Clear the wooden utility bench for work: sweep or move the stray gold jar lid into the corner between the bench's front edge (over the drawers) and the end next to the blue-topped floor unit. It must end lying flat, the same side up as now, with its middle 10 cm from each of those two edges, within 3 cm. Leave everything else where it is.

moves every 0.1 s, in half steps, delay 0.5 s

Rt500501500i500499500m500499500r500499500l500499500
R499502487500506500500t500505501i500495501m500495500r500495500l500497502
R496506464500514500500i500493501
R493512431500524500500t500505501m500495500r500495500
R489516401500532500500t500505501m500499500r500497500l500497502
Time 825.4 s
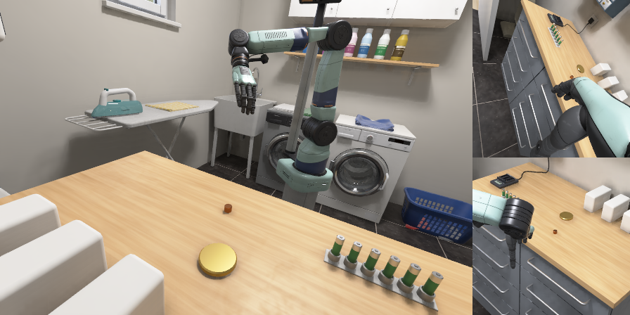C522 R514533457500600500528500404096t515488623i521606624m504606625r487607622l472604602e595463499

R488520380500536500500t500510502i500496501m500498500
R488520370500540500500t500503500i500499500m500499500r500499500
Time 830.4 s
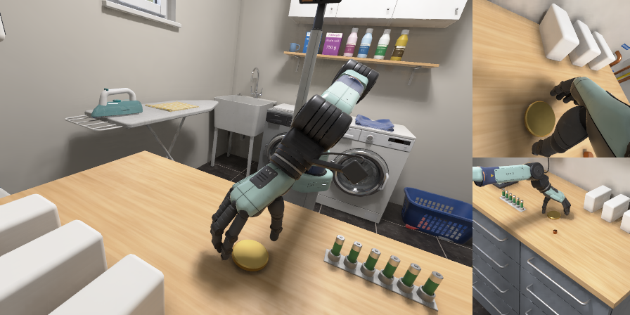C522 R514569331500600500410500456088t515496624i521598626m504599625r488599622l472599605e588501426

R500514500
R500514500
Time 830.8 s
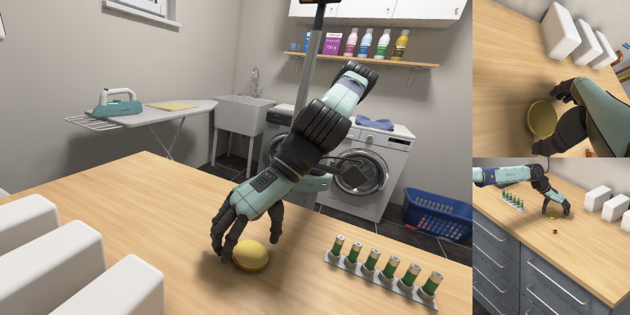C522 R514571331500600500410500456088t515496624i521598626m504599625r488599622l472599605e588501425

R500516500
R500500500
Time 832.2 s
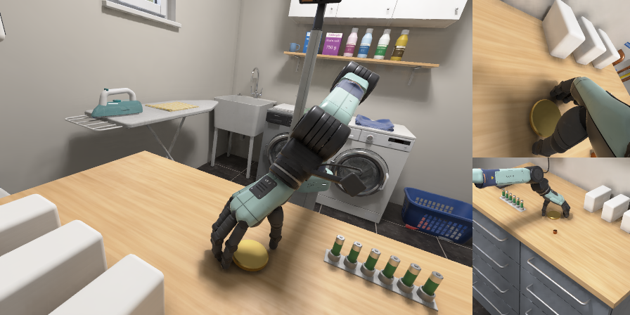C522 R515574331500600500410500456082t515499624i521595626m504596625r488596622l472597606e589502425

Rt502525496i499484499
R500496500t502522497i499485499m500490499r500497500l500498500
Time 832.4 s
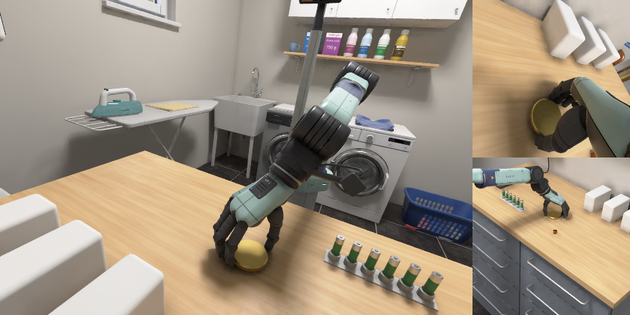C522 R515574331500600500410500456064t515508624i521587626m504587625r488587622l473591608e589502425

R500484502t501518497i500487499m500492499
R497470503t501515498i500489499m500494499l500498500
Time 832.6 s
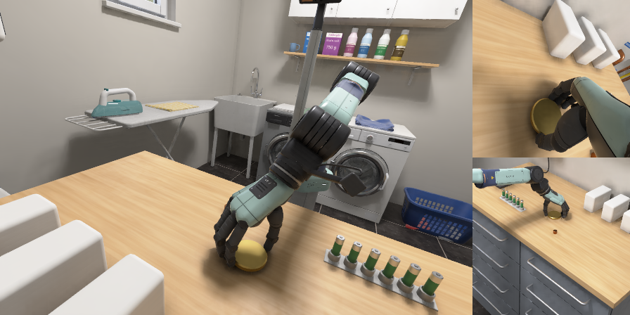C522 R515574331500600500410500456063t515509624i521587626m504587625r488584622l473588609e589502425

R492454507t501512499i500491500m501495500
R490450510t501511499i499492500
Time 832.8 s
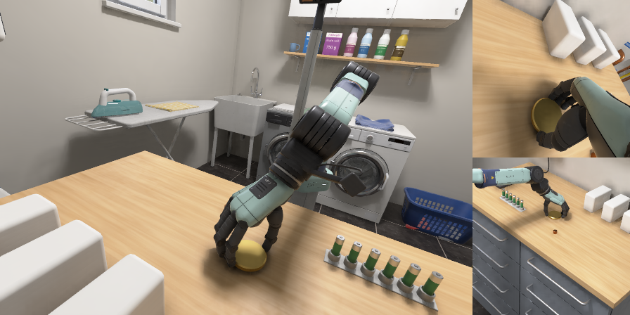C522 R515574331500600500410500456059t515513624i521586625m504586625r488582622l473584609e589502425

R487454513t500509499i499493500
R487468513
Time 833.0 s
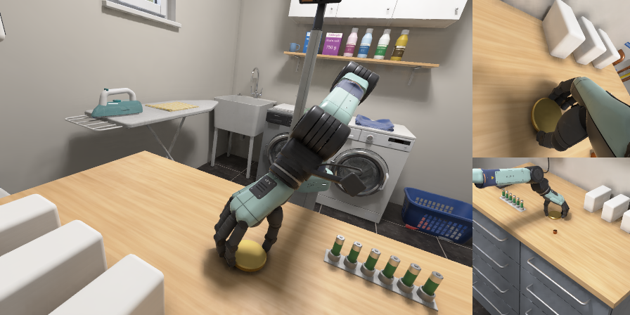C522 R515574331500600500410500456059t515512625i521586625m504586625r488581622l473583609e589502425

R490484510m500496500
hold
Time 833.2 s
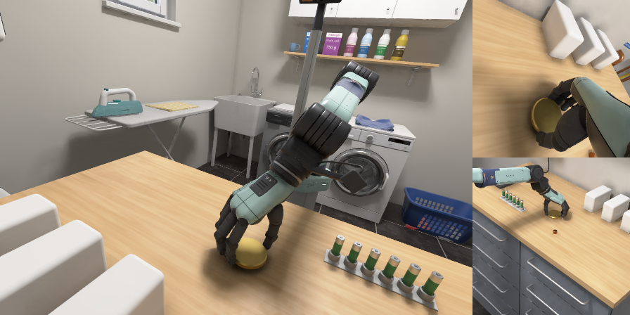C522 R515572331500600500410500456059t515512624i521586625m504586625r488580622l473582609e589502425

hold
hold
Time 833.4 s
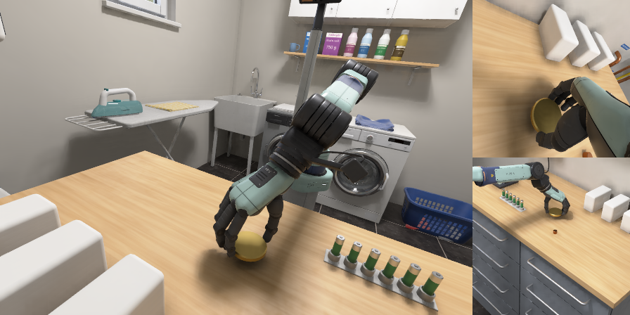C522 R514569331500600500410500456060t515511624i521586625m504586625r488580622l473581609e588500426

R484500517500506502500
R465500535500514502500
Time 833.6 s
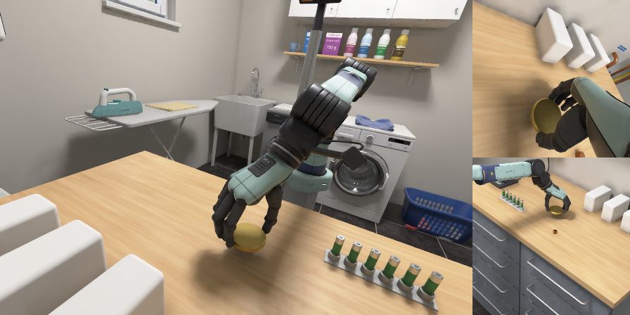C522 R513564333500600500410500456060t515510624i521586625m504585625r488580622l473581609e588499427

R439500560500520500500
R421500577500524500500
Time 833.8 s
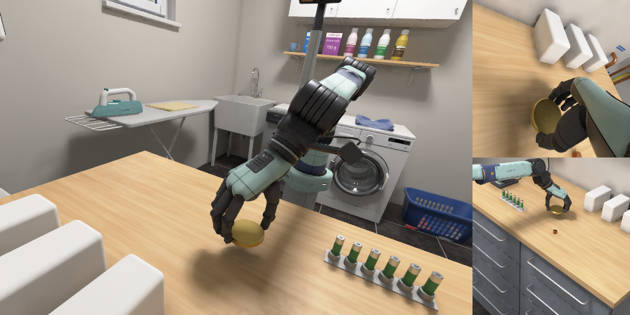C522 R512564333500600500410500456060t515510624i521586625m504585626r488580622l473581609e587498428

R408500590500524500500
R404498598500526500500
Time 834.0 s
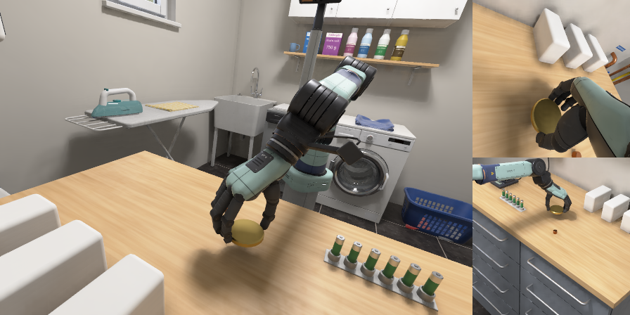C522 R512564333500600500410500456060t515510624i521586625m504585626r488580622l473581609e587498428

R402498601500526500500
R402500601500526500500
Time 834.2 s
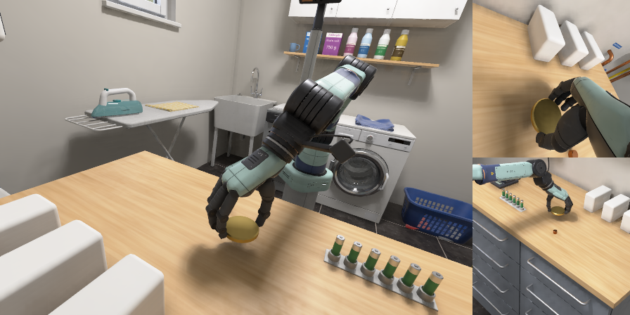C522 R509563337499600500408500460060t515510624i521586625m504585626r488580622l473581609e587498428

R400500601500526500500
R400500599500526500500
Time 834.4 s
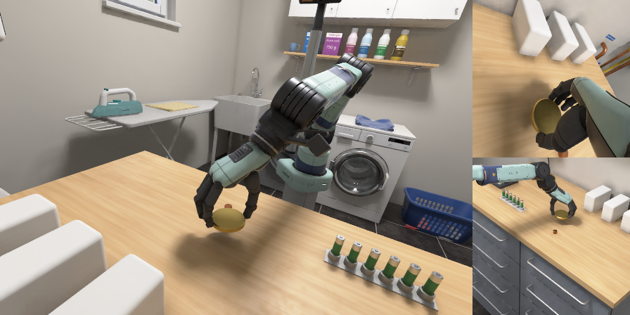C522 R504564341500600500406500465060t515510624i521586625m504585626r488580622l473581609e586497430

R400500599500526500500
R402500599500526500500
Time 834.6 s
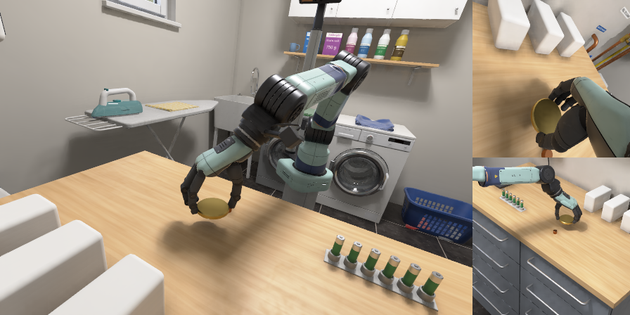C522 R494563351500600500404500473060t515510624i521586625m504585626r488580622l473581609e584495431

R402500599500526500500
R402500599502526500500
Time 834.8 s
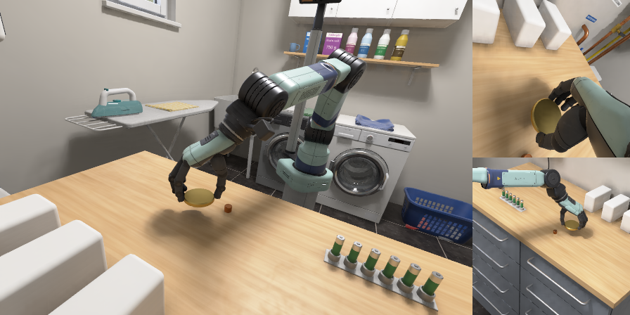C522 R488563357500600500402500479060t515510624i521586625m504585626r488580622l473581609e581494433

R400500601502528500500
R400500599502526500500
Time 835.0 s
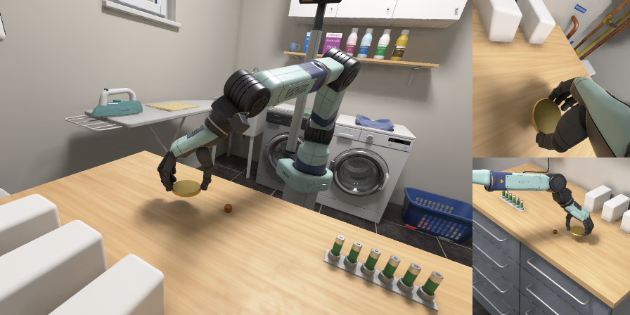C522 R480563366500600500401500486060t515510624i521586625m504585626r488580622l473581609e578494435

R405504596500526500500
R413506587500524502500
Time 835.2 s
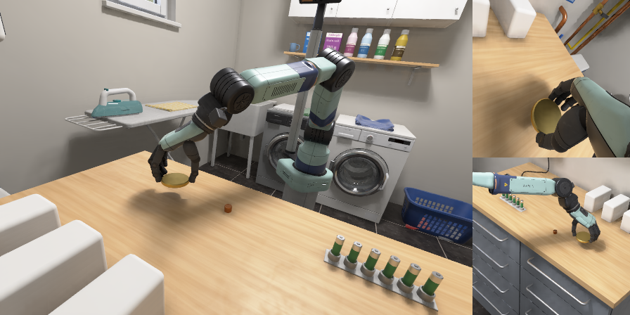C522 R470563376500600500400500495060t515510624i521586625m504585626r488580622l473581609e574494436

R426518576500522502500
R439528562500520502500
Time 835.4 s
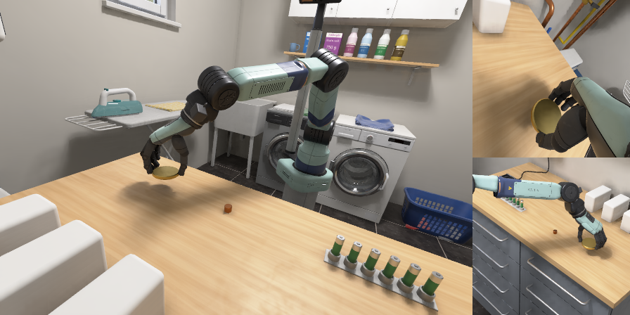C522 R462563384500600500400500503060t515510624i521586625m504585626r488580622l473581609e570495437

R455540545500514500500
R471544528
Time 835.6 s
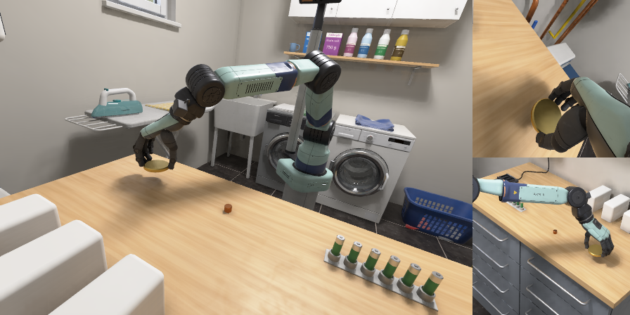C522 R456564390500600500400500509060t515510624i521586625m504585626r488580622l473581609e566497438

R485540513
R495532505
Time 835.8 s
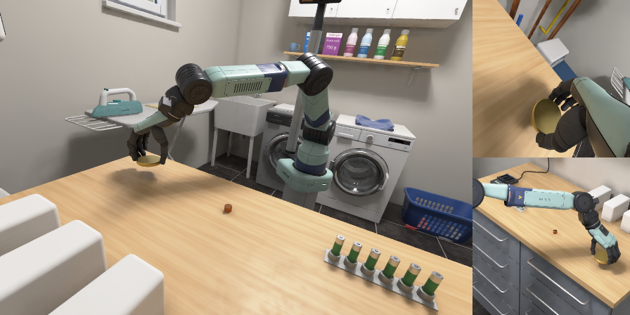C522 R447564399500600500401500517060t515510624i521586625m504585626r488580622l473581609e561499440

hold
hold
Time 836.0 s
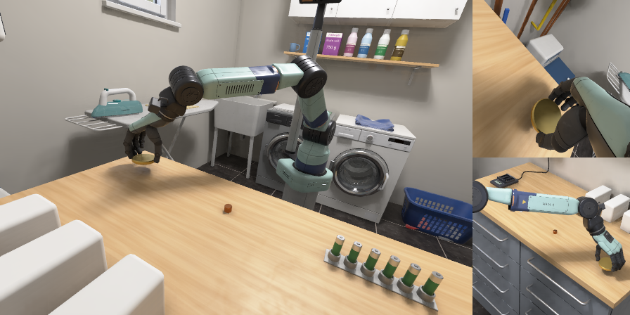C522 R442567404500600500403500523060t515510624i521586625m504585626r488580622l473581609e557501440

hold
hold
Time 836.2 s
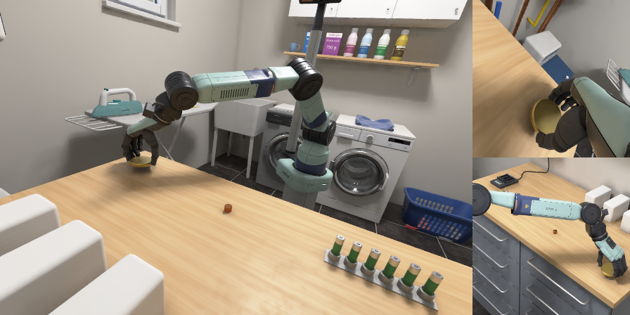C522 R439570407500600500403500525060t515510624i521586625m504585626r488580622l473581609e555503440

Rt500505500i500497500m500498499
Rt500499500i500499500m500499500
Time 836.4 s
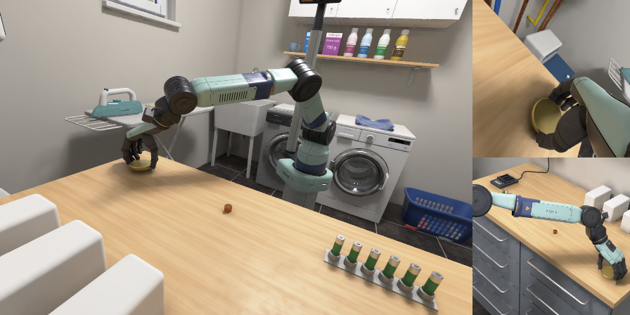C522 R439573407500600500403500525060t515510624i521586625m504585626r488580622l473581609e554504440

Rt500498500i500502500m500502500r500502500l500502500
Rt500496500i500505500m500505500r500505500l500505500
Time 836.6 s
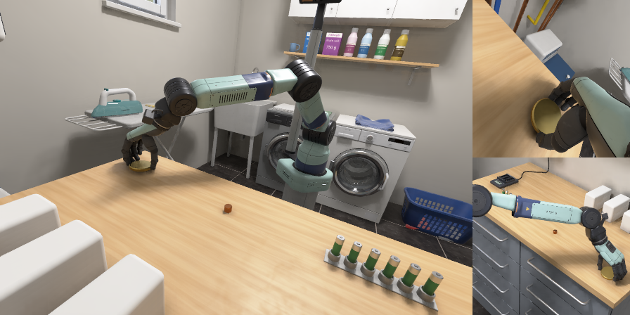C522 R439573407500600500403500525060t515510624i521586625m504585626r488580622l473581609e554505440

Rt500489500i500511500m500511500r500516500l500513498
Rt500487500i500511500m500511500r500516500l500514496
Ri500506500r500512500l500509497
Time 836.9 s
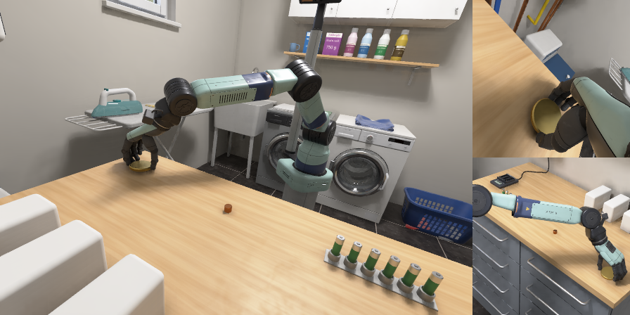C522 R439573407500600500403500525060t515510624i521586625m504585626r488580622l473581609e554505440

Rl500504498
hold
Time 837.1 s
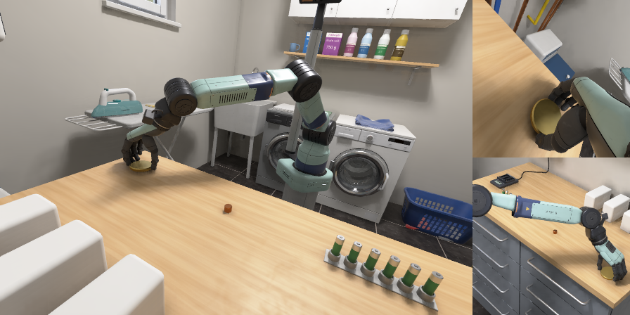C522 R439573407500600500403500525063t515508624i521586625m504586626r488580622l473582609e554505440

hold
R500488500t500501500
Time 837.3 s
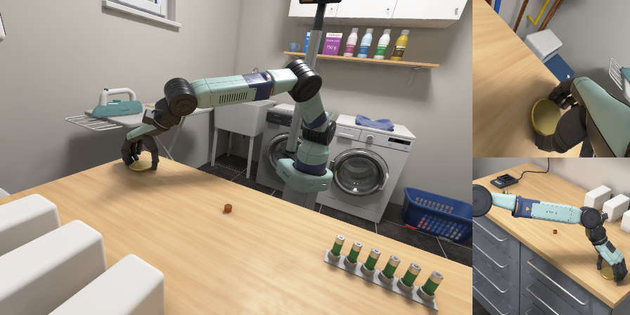C522 R439573407500600500403500525072t515504624i521592626m504591626r488587622l472589609e554505440

R500464500
R503432503
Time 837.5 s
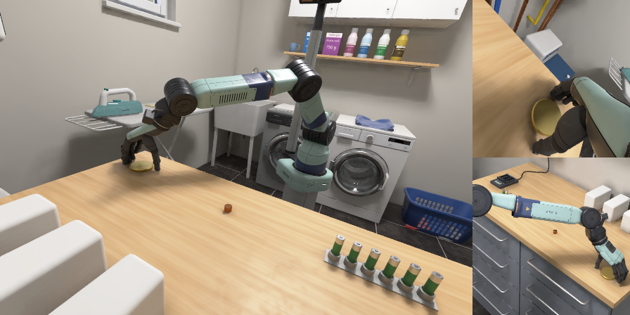C522 R439573407500600500403500525087t515496624i521599625m504598626r488597622l473596607e554505440

R511400507
R522388513
R529392517
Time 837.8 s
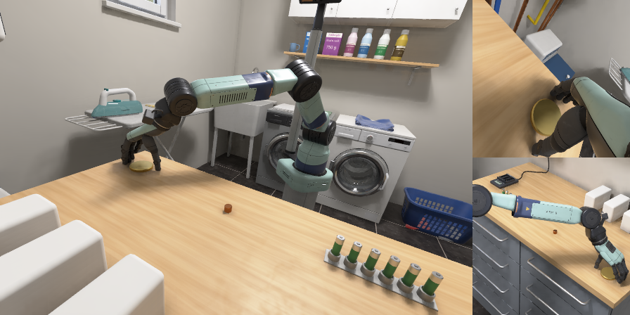C522 R439573407500600500403500525089t515495624i521598626m504599626r488599622l473597606e554505440

R531410517
R527432516
